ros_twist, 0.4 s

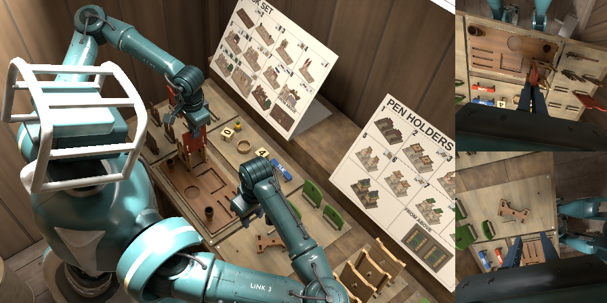R 321 -196 159, 0 0 -100, -100 5 0, 36. L 382 109 179, 0 0 -100, 11 99 0, 5. Base. Camera -95 -573 1191, 40 45 -80, 74 -67 -1

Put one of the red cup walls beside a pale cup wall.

right_twist: {linear: {x: 0.000, y: 0.000, z: 0.000}, angular: {x: 0.00, y: 0.00, z: 0.00}}
right_gripper: {position: 0.036}
left_twist: {linear: {x: 0.000, y: 0.000, z: -0.115}, angular: {x: 0.00, y: 0.00, z: 0.00}}
left_gripper: {position: 0.000}
cmd_vel: {linear: {x: 0.000, y: 0.000}, angular: {z: 0.000}}
